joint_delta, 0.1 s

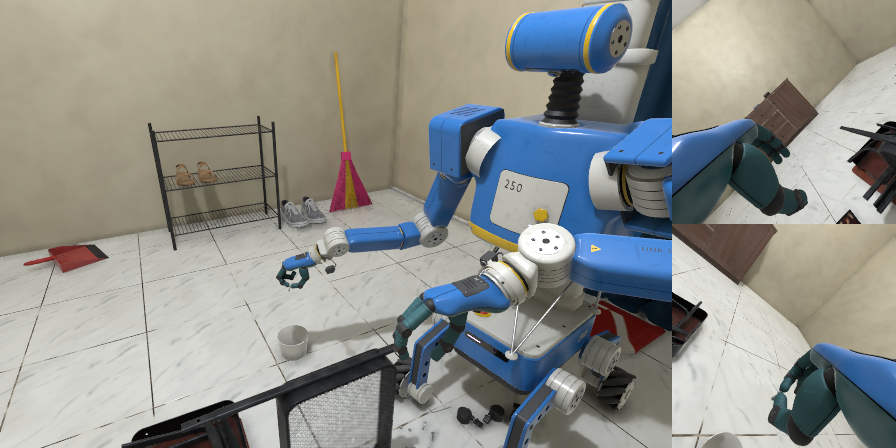R joints -11 20 18 99 -2 -47 30, 465 -532 305, 20 -17 -96, 75 -60 27, 0, tips 18 35 107, 19 54 108, 7 44 68. L joints 63 71 -67 124 26 -50 74, 601 127 594, 40 -13 -91, -86 28 -42, 50, tips 15 -15 124, 22 -79 125, 4 -80 125. Torso joints 186. Base. Camera 956 411 983, -54 -74 -40, -81 59 0

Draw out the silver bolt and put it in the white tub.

R486482536496463536526501t500503499i501496498m500500500 Lt501499500i500500500m500500500 B500500500
